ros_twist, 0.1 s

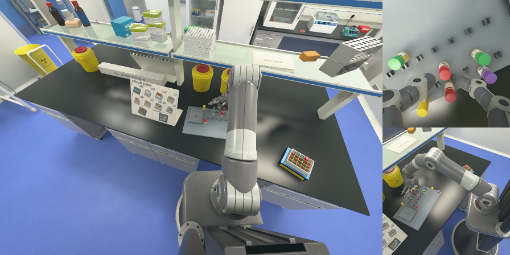R 709 -141 86, 4 4 -100, 67 74 6, 33, tips 0 -29 176, 30 124 157, 0 27 178, -30 124 157. Base. Camera 11 154 891, 55 -2 -83, -4 -100 0

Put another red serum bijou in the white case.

twist: {linear: {x: 0.004, y: 0.001, z: -0.059}, angular: {x: 0.00, y: 0.00, z: 0.00}}
gripper: {position: 0.020}
thumb: {thumb_x: 0.000, thumb_y: 0.060, thumb_z: 0.000}
index: {index_x: 0.000, index_y: 0.000, index_z: 0.000}
middle: {middle_x: 0.000, middle_y: 0.000, middle_z: 0.000}
ring: {ring_x: 0.000, ring_y: 0.000, ring_z: 0.000}
cmd_vel: {linear: {x: 0.000, y: 0.000}, angular: {z: 0.00}}
